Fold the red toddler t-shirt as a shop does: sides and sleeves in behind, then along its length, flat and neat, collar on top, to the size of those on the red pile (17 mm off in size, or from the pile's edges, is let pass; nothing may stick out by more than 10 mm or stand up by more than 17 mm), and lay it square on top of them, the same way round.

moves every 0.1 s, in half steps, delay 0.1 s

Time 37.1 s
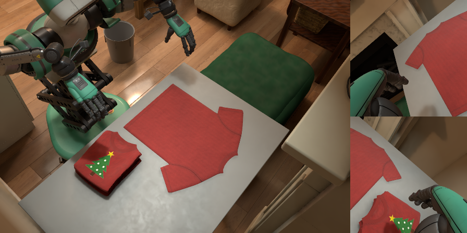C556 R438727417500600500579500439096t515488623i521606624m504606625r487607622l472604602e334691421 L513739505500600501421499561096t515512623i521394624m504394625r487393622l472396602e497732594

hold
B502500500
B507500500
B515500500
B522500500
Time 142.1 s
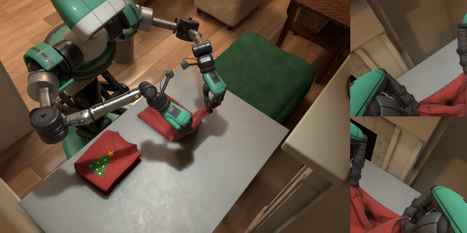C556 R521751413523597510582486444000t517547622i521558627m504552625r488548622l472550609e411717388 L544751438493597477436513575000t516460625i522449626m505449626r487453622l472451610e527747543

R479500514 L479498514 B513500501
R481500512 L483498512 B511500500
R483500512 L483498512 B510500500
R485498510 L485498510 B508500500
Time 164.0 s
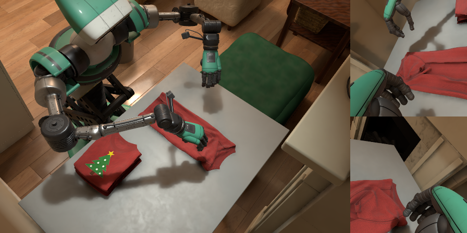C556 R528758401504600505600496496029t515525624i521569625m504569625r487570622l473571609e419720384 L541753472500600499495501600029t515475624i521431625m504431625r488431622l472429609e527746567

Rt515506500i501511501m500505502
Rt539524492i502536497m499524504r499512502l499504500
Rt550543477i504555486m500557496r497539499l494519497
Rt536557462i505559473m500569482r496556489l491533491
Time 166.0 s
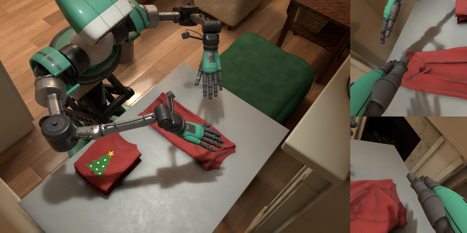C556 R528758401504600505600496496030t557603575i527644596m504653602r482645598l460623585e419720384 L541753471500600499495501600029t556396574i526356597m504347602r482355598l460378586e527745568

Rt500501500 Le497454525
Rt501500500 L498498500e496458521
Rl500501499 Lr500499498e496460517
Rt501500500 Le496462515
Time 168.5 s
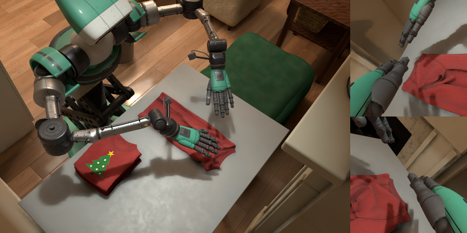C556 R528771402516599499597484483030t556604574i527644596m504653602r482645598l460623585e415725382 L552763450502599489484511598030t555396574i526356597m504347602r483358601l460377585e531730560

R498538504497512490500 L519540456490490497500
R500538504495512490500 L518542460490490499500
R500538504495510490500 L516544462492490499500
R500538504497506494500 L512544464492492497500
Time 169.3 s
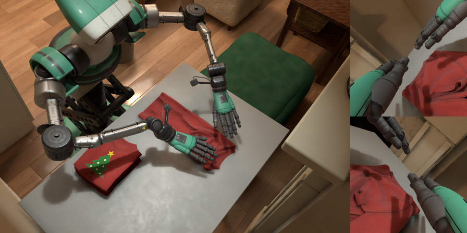C556 R529786403526596493593473474030t556604574i527644596m504653602r482645598l460623585e415734382 L559781435507597478472524593030t555396574i526356597m504347602r483358601l460377585e533738551

R506528501500502498500 L506540481494494499500
R506528501500502498500 L504542485494494499500
R506528499500502496500 L503542488496496496500
R506526499 L501540490496496496500
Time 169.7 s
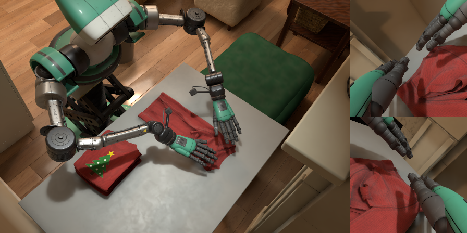C556 R531792403527596492592472473030t556604574i527644596m504653602r482645598l460623585e417737382 L560789431509596474468527591030t555396574i526356597m504347602r483358601l460377585e533741548

R504522500500502498500 L501536490496496498500
R504512502 L499522494
hold
hold
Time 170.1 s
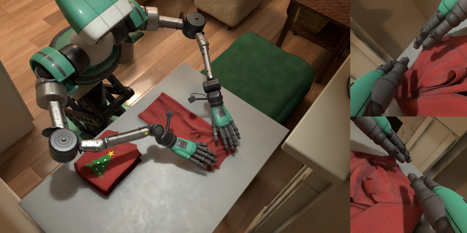C556 R532796403528596492591471472030t556604574i527644596m504653602r482645598l460623585e418739383 L560796429510596472466530589030t555396574i526356597m504347602r483358601l460377585e532744547

R498498500
hold
R498502500 L500502500
R498504500 L500504502
R498506500 L500506502
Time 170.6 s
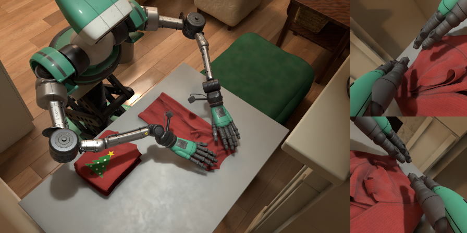C556 R531796403528596492591471472030t556604574i527644596m504653602r482645598l460623585e417740383 L560796430511596472466530589030t555396574i526356597m504347602r483358601l460377585e532745547

R498504500 L500506502
R498504502 L498506502
R500506502 L498504502
R500506502 L500504502
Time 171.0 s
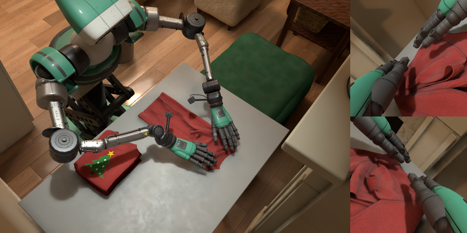C556 R531797403528596492591471472030t556604574i527644596m504653602r482645598l460623585e417740383 L560797430510596472466530589030t555396574i526356597m504347602r483357601l460377585e532745547

R498506500 L500504500
R498504500 L500506500
R498506500 L498506500
R498504500 L498506502
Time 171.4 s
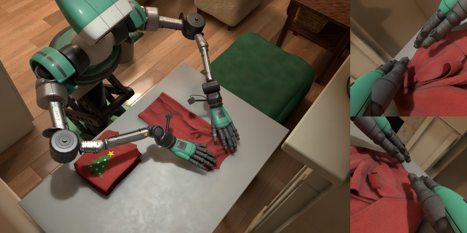C556 R531799403528596492591471472030t556604574i527644596m504653602r482645598l460623585e417741383 L560799430511596472466530589030t555396574i526356597m504347602r483357601l460377585e532746547

R498506500 L498504502
R498504500 L500504502
R498504500 L500506502
R498504500 L498506502
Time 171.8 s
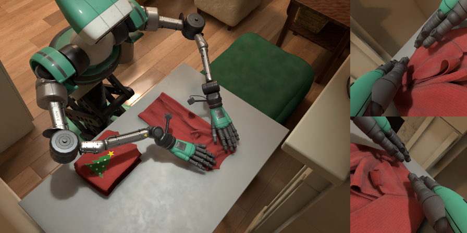C556 R531800403528596492591471472030t556604574i527644596m504653602r482645598l460623585e417742383 L560800430511596472466530589030t556396574i526356597m504347602r483357601l460377585e532746548

R500506500 L498506500
R502506500 L502504500
R502506498 L504504498
R502506496 L504504498
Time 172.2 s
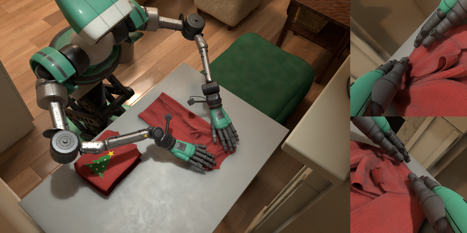C556 R531801403528596492591471472030t556604574i527644596m504653602r482645598l460623585e417742383 L560801430510596472466530589030t556396574i526356597m504347602r483357601l460377585e532747547

R502506496 L504506498
R504504498 L504506498
R504504498 L504506496
R504504498 L502506496
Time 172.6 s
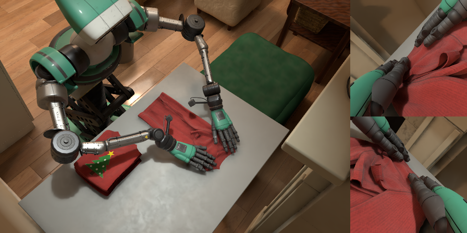C556 R532802402528596492591471472030t556604574i527644596m504653602r482645598l460623585e418743383 L561802429511596472466530589030t555396574i526356597m504347602r483357601l460377585e532747546

R502506496 L502506498
R502504498 L502504500
R500504498 L502504502
hold
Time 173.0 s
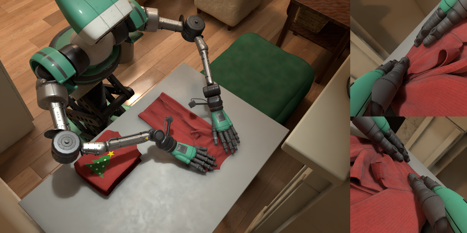C556 R532803402528596492591470472030t556604574i527644596m504654601r482645598l460623585e418743384 L561803429511596472466530589030t555396574i526356597m504347602r483357600l460377585e532748546

hold
Ri500499501m500499501
hold
L500498500
R500492500 L500490500
R500484500i499499501m500499502 L500482500
R500476500 L498474500
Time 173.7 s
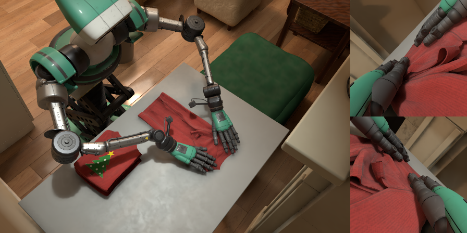C556 R532803402528596492591470472029t556604574i527643597m505654602r482645598l460623585e418743383 L562803429510596472466530589030t555396574i526356597m504347602r483357600l460377585e532747546

R498470502m500499500 L498470500
R498466502i500501500m500501498 L498466500
R500464502m500501499 L500464500
R500462500 L500462500
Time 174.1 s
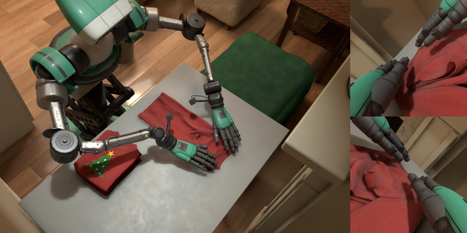C556 R532796402528596492591470472030t556604574i526644597m505654601r482645598l460623585e417740383 L561796429511596472466530589030t556396574i526356597m504347602r483357600l460377585e532745547

R500462500 L500464500
R500468500m500500499e500478498 L498468500
R500474502m500501498 L500474500
R500486502 L500484500
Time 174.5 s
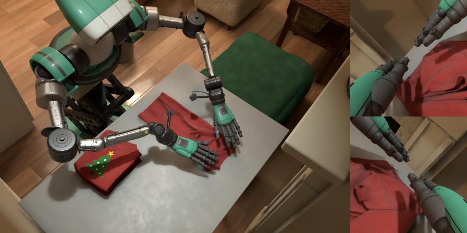C556 R532790402528596492591471472029t556604574i526644597m505653603r482645598l460623585e417736382 L561790429511596472466530589030t556396574i526356597m504347602r483357600l460377585e533743547

Rm500501498
Rm500502497
hold
Rm500503497
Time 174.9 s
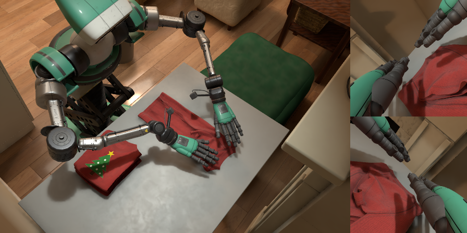C556 R532789402528596492591471472028t556604574i526644597m505651605r482645598l460623585e417736382 L561789429511596472466530589030t555396574i526356597m504347602r483357600l460377585e533742547

hold
Rm500503496
Rm500502497
Rm500500499 L500500500
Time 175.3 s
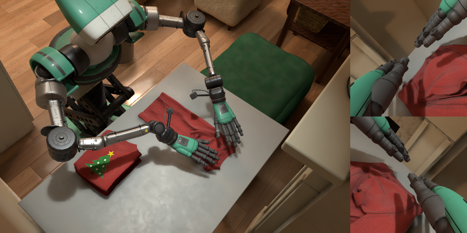C556 R532789402528596492591471472030t556604574i526644597m505654601r482645598l460623585e417736382 L561789429511596472466530589030t555396574i526356597m504347602r483357600l460377585e533742547

Rm500499501
hold
hold
R494498505 L492500505
R485500512 L481500512
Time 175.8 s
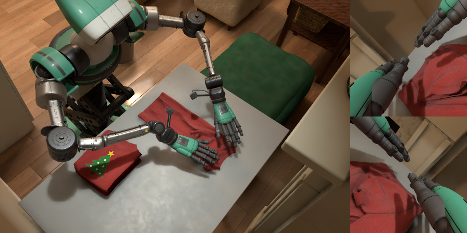C556 R532789402528596492591471472030t556604574i526644597m505653602r482645598l460623585e417736382 L561789429511596472466530589030t555396574i526356597m504347602r483357600l460377585e533742548

R480500518 L472502519
R478502522 L468502522498500498500
R480506522498498500500 L468504520
R480510520 L470508517498498500500
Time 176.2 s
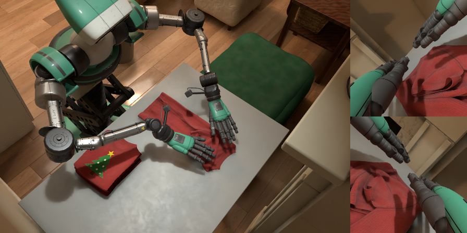C556 R528789406528595491591470472030t556604574i526644597m505653602r482645598l460623585e415737382 L555789433511595471467531589030t556396574i526356597m504347602r483357600l460377585e532744553

R484512516 L473512515
R485516512 L479514512498500500500e498500514
R489522509500500498500 L483520510
R493526509 L487526507
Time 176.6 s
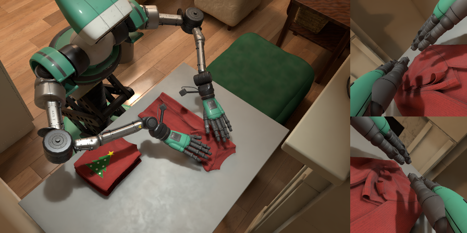C556 R525793409529595491591470473030t556604574i526644597m505653602r482645598l460623585e413739381 L551792436511595470466532588030t556396574i526356597m504347602r483357600l460377585e531744556

R497528506500500498500 L491534507498500500500
R496528504e502510502 L494532505498500498500
R496522502e502504502 L496524502
L498510500
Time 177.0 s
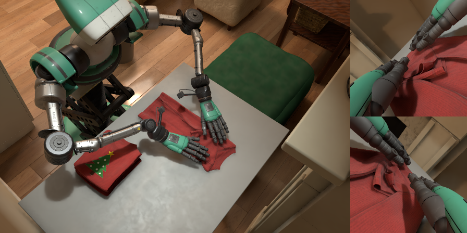C556 R524798410530595491591469473030t556604574i526644597m505653602r482645598l460623585e413742382 L549799437512594469466533588030t556396574i526356597m504347602r483357600l460377585e530748557

L500502500
hold
hold
R500502500 L500502500
R500506500 L500506500
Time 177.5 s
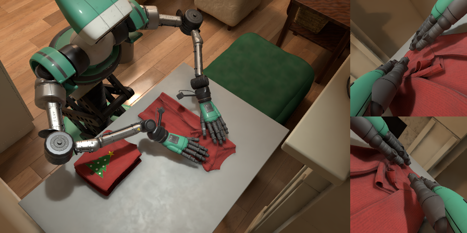C556 R524799410530595491591469473030t556604574i526644597m505653602r482645598l460623585e413742382 L549800437512594469466533588030t556396574i526356597m504347602r483357600l460377585e530748557

R500508500 L500508500
R500510500 L500508500
R500508500 L500510500
R500510500 L498510500
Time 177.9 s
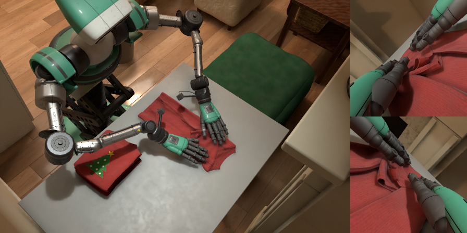C556 R524801410530595491591469473030t556604574i526644597m505653602r482645598l460623585e413743382 L549801437512594469466533588030t555396574i526356597m504347602r483356600l460377585e530749557

R500508500 L498510500r499498497
R498510500 L500510500
R498510500 L500510500
R500510500 L500510500
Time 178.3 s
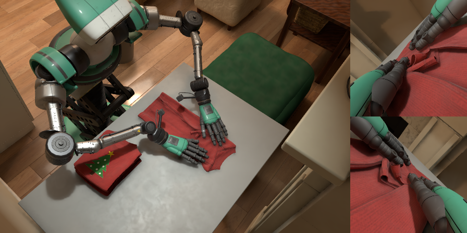C556 R524803410530595491591469473030t556604574i526644597m505654602r482645597l460623585e413744382 L549804437512594469466533588030t555396574i527356597m504347602r482357600l460377585e530750556

R500510500 L500510500
R500510500 L500510500r500497497
R500510500i501500500 L500512500r500497496
R500508500i501499500 L500512500i500501501r500498496
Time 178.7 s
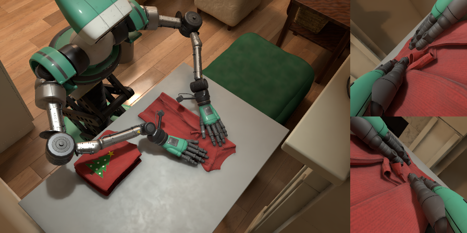C556 R524804410531595490591468473031t556604574i526645596m505655600r482645597l460623585e413745383 L549805437512594469466534588031t555396574i526355595m504346601r482355597l460377585e529751556

Ri501499500 Lr500499497
Ri501499500m499498503 Li500503503r501500499
Ri501499499m499497503 Lm500502503r500501501
Ri501499499r500499502 Li501503503r500501502
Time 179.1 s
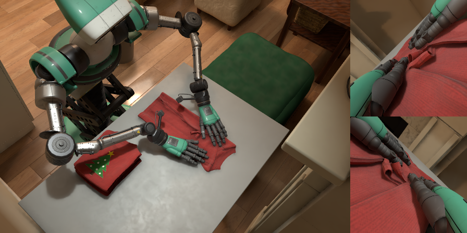C556 R524804410531595490591467473030t556604574i527644597m504655601r482646597l460623585e413746382 L549805437512594468466534588031t555396574i526355595m504345600r482354595l460377585e529751556

Ri501499498 Li501503504r500501502
Ri501500497m500497503r500498502 Lm500503503
Ri501501495 Li501504504
Ri501501497 Li500504504m500503503r500501501
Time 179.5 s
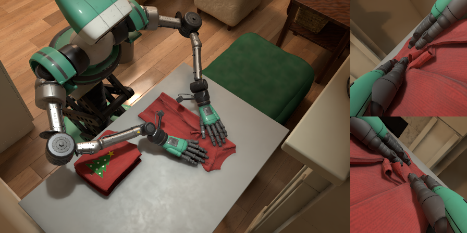C556 R524804410531595490591468473030t556604574i527645593m504654600r482646597l460623585e413746383 L549805436512594468466535588030t555396574i527356596m504346601r482355597l460377585e529751556

Ri501503497m500496504 Li500504504r500501501
R498506500i500499504 Lm500503504
R498502500i499498505m500496505 L500504502i501504505
R498492500i499498504 L500492502
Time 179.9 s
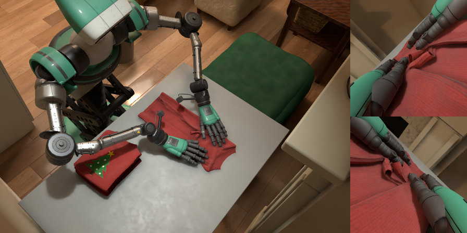C556 R524804410531595490591468473031t556604574i528645594m504654600r482646597l460623585e413745382 L549805436512594468466535588030t555396574i527356596m504346602r482355597l460377585e529751556

R500480500502502504500i499498502 L500482500504500502500r500500501
R500470500503502506500i499499502m500496504r500498502 L498474500504500502500
R502464500m500498503r500500501 L498470500504500502500i500502502m500501500
R500460500500500504500m500502498r500501499 L500468500i499499498m500499498r500500499
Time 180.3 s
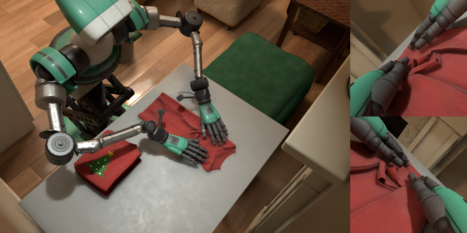C556 R524799410528595491591470472028t556604574i527644597m504650605r482644599l460623585e413743382 L549801437512595470466532588027t555396574i527360600m504349605r482355598l460377585e530749556

R498460500502500504500i500500499m500503497 L500470500i499497497m500498497r500500499
R496460498503502506500i501501498 L494472501500504500500r500500499
R492458497503504506500r500499500e498468496 L488474503500506500500i500498498m500499499
R485456496501504506500i500501498r500503496 L477476509498508500500
